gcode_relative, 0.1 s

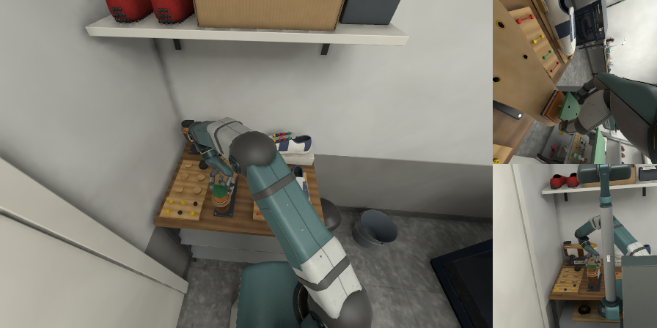R 406 316 178, -52 16 -84, -21 -98 -6, 34, tips 15 12 124, 16 78 126, 6 45 63. Base. Head 5 50. Camera 17 180 813, 64 6 -77, 9 -100 0

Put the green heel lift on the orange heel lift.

G91 G1 X0.0 Y0.0 Z-4.6 A-0.5 B0.2 C-0.3 S18.9
